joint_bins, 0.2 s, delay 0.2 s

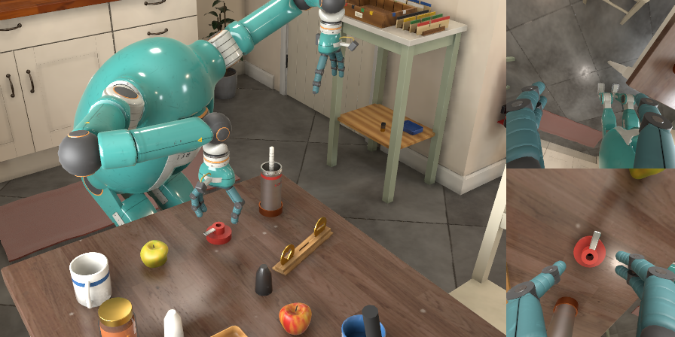R joints 104 91 -65 129 100 -88 -124, 411 -261 71, -1 -1 -100, -99 -13 1, 73, tips 0 -46 146, 12 44 147, -12 45 147. L joints 152 90 -95 111 -61 99 -37, 439 271 240, 0 0 -100, 0 -100 0, 126, tips 0 75 145, 12 -74 147, -12 -74 147. Torso joints 336. Base. Camera 1125 -1238 922, -45 73 -51, 85 53 0

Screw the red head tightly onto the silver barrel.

119 125 124 128 118 135 121 149 128 128 128 128 128 128 128 128 128 128 128 128 128 128 128 128 255 128 128 128 128 128 128 128 128 128 128 128 128 128
